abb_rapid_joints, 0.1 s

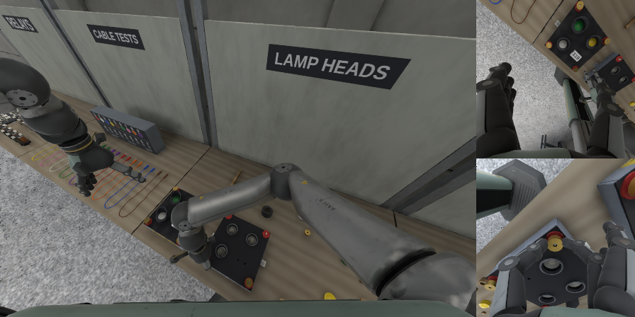R joints 68 -13 -107 91 -78 -22 165, 290 133 83, 0 0 -100, 87 49 0, 20, tips 0 -21 145, 23 78 145, 0 17 146, -23 81 144. L joints 149 63 -142 121 -81 22 -122, 425 382 390, -1 0 -100, 17 -98 0, 126, tips 0 76 145, 23 -74 147, 0 -74 147, -23 -74 147. Torso joints 924. Base. Camera 135 3 801, 69 -1 -73, -1 -100 0
T_ROB_R: MoveAbsJ [67.9,-12.5,-107.4,90.8,-77.8,-22.1,165.1], vmax, fine, tool0;
T_ROB_R: g_MoveTo 19.9;
T_ROB_R: Set_thumb [0.0,-20.7,144.6];
T_ROB_R: Set_index [23.0,77.7,145.2];
T_ROB_R: Set_middle [0.0,16.9,146.3];
T_ROB_R: Set_ring [-23.0,80.9,144.1];
T_ROB_L: MoveAbsJ [149.0,62.8,-142.0,120.8,-81.0,21.8,-121.8], vmax, fine, tool0;
T_ROB_L: g_MoveTo 126.1;
T_ROB_L: Set_thumb [0.0,75.7,144.9];
T_ROB_L: Set_index [23.0,-74.0,146.6];
T_ROB_L: Set_middle [0.0,-74.0,146.6];
T_ROB_L: Set_ring [-23.0,-74.0,146.6];
Set_torso [924.2];
Set_base [0.0,0.0,0.0];

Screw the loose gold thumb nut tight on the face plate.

T_ROB_R: MoveAbsJ [68.4,-12.8,-107.8,90.9,-77.5,-21.4,161.0], vmax, fine, tool0;
T_ROB_R: Set_thumb [0.0,-21.7,144.6];
T_ROB_R: Set_index [23.0,77.6,145.3];
T_ROB_R: Set_middle [0.0,17.9,146.3];
T_ROB_R: Set_ring [-23.0,80.6,144.3];
Set_base [-0.1,0.0,0.0];
